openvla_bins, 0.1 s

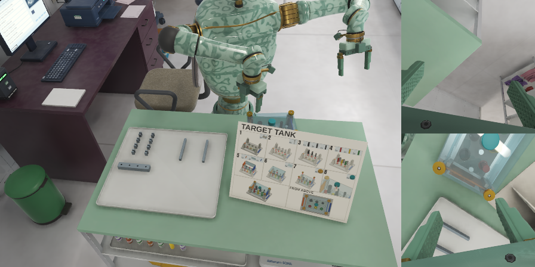R 194 -115 1232, 7 69 72, 65 52 -56, 70. L 638 -266 1309, 18 89 41, 96 -26 14, 110. Base. Camera 1056, -8 -68 -73

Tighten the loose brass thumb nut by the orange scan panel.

done
